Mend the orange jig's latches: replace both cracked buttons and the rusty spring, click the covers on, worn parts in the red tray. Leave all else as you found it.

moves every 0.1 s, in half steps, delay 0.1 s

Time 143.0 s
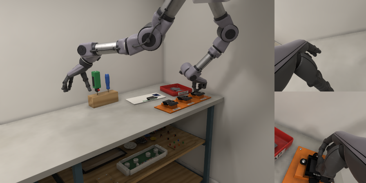C516 R598611617508598518589484543000t516539608i521552609m505545564r488542558l472539553e619511565 L419573522500600500598500481096t515512623i526395624m505394625r484394622l460398603e510508471

R499512497
R499510497
R501506498
R501502498
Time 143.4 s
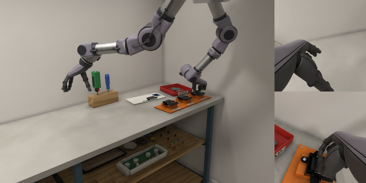C516 R598613617508598518589484543000t516539608i521552609m505545564r488542558l472539553e617512564 L419573522500600500598500481096t515512623i526395624m505394625r484394622l460398603e510508471

hold
R502502497
hold
R501502498
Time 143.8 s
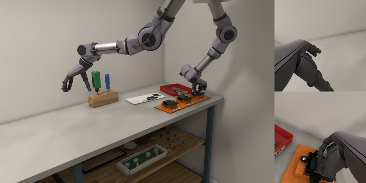C516 R598613616508598518589484543000t516539608i521552609m505545564r488542558l472539553e617512564 L419573522500600500598500481096t515512623i526395624m505394625r484394622l460398603e510508471

R500502500
hold
hold
Rt500502499i500498499
Rt500501500i500499500
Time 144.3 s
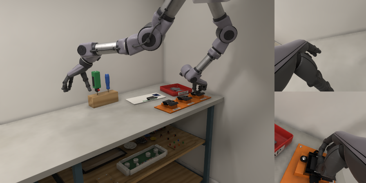C516 R598613616508598518589484543000t516539608i521552609m505545564r488542558l472539553e617512563 L419573522500600500598500481096t515512623i526395624m505394625r484394622l460398603e510508471

Rt500499500i500501500
hold
Rt500498500i500502500
Rt500498500i500503500
